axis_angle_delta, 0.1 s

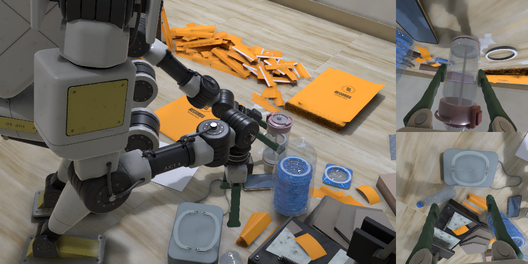R 459 -125 206, -1 0 -100, 0 100 0, 124. L 689 273 90, 79 -3 -62, 4 100 0, 80. Camera 251 -1063 1177, 10 79 -61, 99 -9 3

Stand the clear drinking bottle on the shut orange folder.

right position: 0.0 0.0 0.0
left position: 0.0 0.0 1.1; rotation: -0.86 -0.51 0.00 0.4; gripper: 7.1
